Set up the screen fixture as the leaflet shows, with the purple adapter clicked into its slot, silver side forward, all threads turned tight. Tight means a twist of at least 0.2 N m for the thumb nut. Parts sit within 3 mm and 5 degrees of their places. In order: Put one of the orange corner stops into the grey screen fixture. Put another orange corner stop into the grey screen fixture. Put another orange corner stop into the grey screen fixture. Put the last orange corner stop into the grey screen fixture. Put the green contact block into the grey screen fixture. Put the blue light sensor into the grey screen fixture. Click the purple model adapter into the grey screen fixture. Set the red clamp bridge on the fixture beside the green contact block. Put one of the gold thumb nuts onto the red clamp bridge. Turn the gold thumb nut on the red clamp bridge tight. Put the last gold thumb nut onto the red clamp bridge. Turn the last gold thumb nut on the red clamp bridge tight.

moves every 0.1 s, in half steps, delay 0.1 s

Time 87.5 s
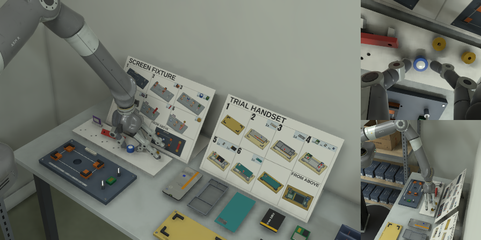C535 R473732529507599511595496468032t500471676i530624658m500526678r470624657e417586489

Rt500505500m500495500
Rm500495500
Rt500501499m500497499
Rt500504498i500496504m500493497r500496504
Rt500507498i500493506m500489496r500493506
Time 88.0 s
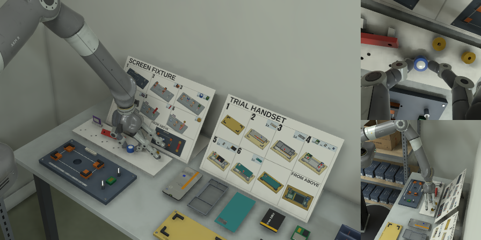C535 R473732529507599511595496468026t500474676i530624657m500523678r470624657e417586489

Rt500507498i500493506r500493506
Rt500508498i500492506m500489497r500492506
R500492500i500492506r500492506
R498482498500498500500i500492506r500492506
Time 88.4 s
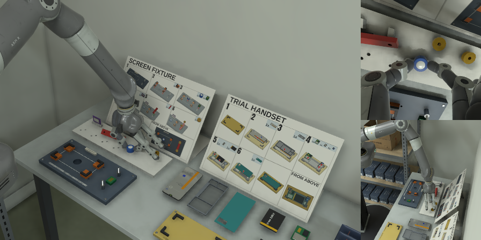C535 R473732529507599511595496468025t500475676i530616664m500523678r470616664e416585489

R491470494500494500500i500492505r500492505
R479462490500490500500i500492505r500492505
R457464480498478502500i500493504r500493504
R432472469498468502500i500493504r500493504
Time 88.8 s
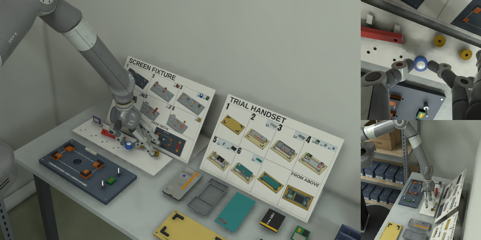C535 R470725528507599511596496474025t500475676i530606671m500523678r470606671e414577486

R416482460498460500500
R409488455498454500500i500495502r500495502
R405496454500452502500
R406504456500454502500i500497501r500497501
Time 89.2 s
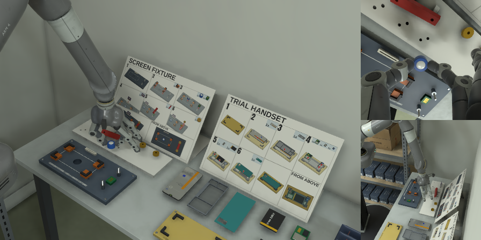C535 R451722519504599512600496506025t500475676i530598675m500523678r470598675e414565478

R412512459500458502500i500497501r500497501
R419516465500462502500
R438522470500470502500
R455526477500478502500
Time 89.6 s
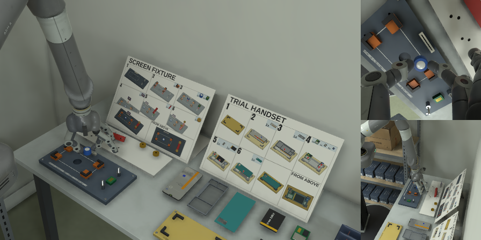C535 R432724510499599513593496536025t500475676i530595676m500523678r470595676e419562475

R474528487500488502500
R489524496
R496514497
R500506500502500500500
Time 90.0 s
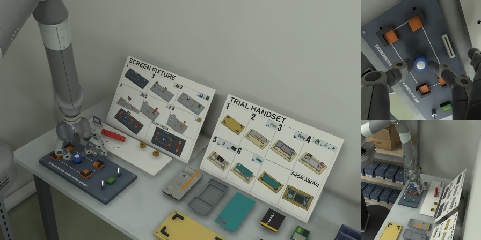C535 R427730508498599512590497544025t500475676i530595676m500523678r470595676e423566476

R500502500
hold
hold
R500500500
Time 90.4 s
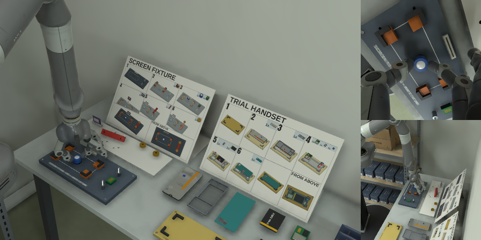C535 R427730508498599513590496544025t500475676i530595676m500523678r470595676e424566475

R500502500498500500500
R500504500
R500506500
R500508500
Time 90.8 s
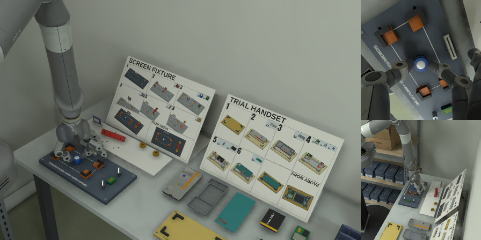C535 R427731508498599512590497544025t500475676i530595676m500523678r470595676e423567476

R502508500
hold
hold
R500502500
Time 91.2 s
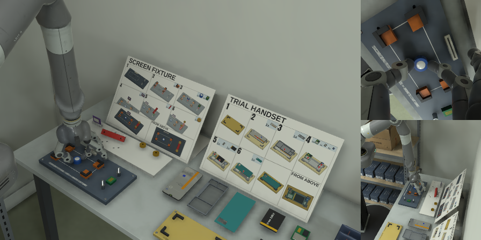C535 R427732508498599512590497544025t500475675i530595676m500523678r470595676e424567477

hold
Rt500505498m500491497
Rt500502499m500497499
R500504500t500499500m500501500
R500502500t500498500m500502500
R500500500t500496501m500503500
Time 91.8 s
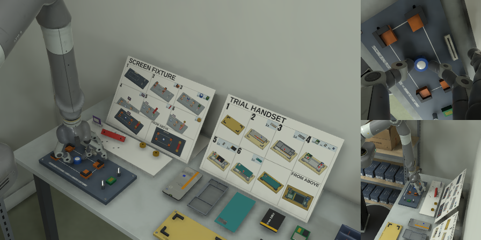C535 R427732508498599512590497544027t500475675i530595676m500525678r470595676e424568477

R500492500t500495501m500503500
R500484500t500492501i500514493m500505500r500514493
R501472508500510502500t500495500i500517491r500517491
R503464519497524504500i500516490r500516490
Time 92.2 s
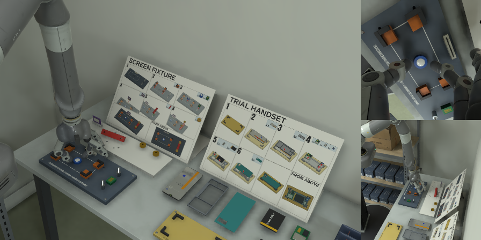C535 R427729508498599512591497541038t500468676i530606671m500530678r470606671e421565476

R504466533495542505500i500516489r500516489
R503470547495554505500i500513490r500513490
R504476554495562505500r500509493
R504482554493566507500i500503497
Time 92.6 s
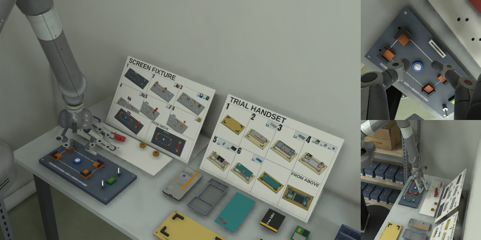C535 R428722518498599510600502503040t500468676i530621661m500531678r470622660e403563480

R504486554493566505500i500505496r500504496
R506486554493566503500r500502498
R506488554495566503500i500503497
R506490554495568503500r500503497
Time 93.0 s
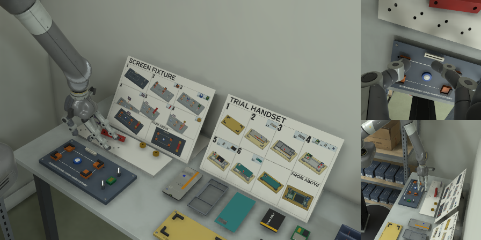C535 R429719529497600506588505453040t500468676i530624657m500531678r470622659e387571486

R506492554493568503500
R506494554493566503500
R506494554495566503500
R506494554496566501500
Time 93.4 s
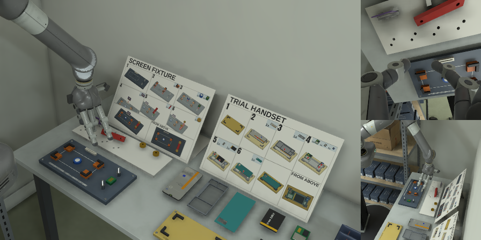C535 R431717541497600502553504415040t500468676i530624657m500531678r470622659e379582491

R506496554494566501500
R506498554494566501500
R508500554494568499500
R506502554494568499500
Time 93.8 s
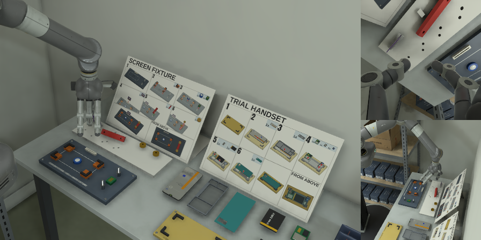C535 R432716553497600498503498400040t500468676i530624657m500531678r470622659e376595495

R505504550496562499500
R506506546496556499500
R507508538496548499500
R504512531498540498500
